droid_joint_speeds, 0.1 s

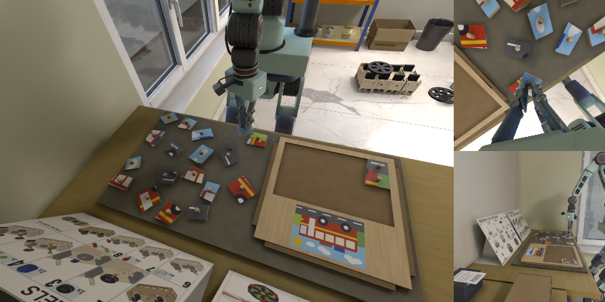R joints -6 18 -3 137 2 25 25, 353 16 93, 0 0 -100, -40 -92 0, 11. Torso joints 368. Base. Camera 825 151 576, -57 -25 -78, -32 94 -7

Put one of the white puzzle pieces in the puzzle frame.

[-0.08, 0.10, 0.24, -0.19, -0.11, 0.09, -0.34, 1.00, 0.000, 0.000, 0.000, 0.00]
